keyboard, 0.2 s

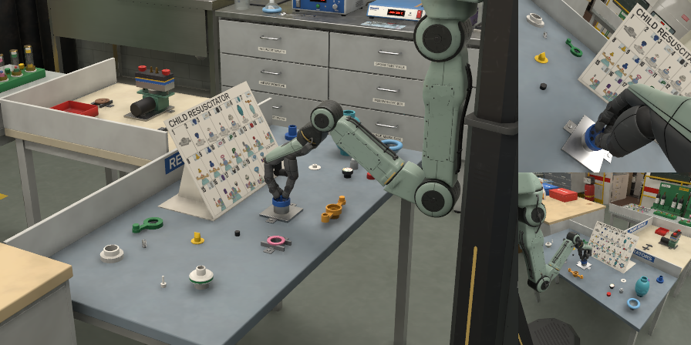R 44 926 2056, 0 100 0, -88 0 47, 3, tips 19 44 149, 31 67 150, 8 67 150, -14 48 79. Base. Camera 994, -1 39 92, 100 2 0

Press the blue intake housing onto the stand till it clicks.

> f6 x1 thumb -1 1 1 index 0 2 1 middle 0 2 0
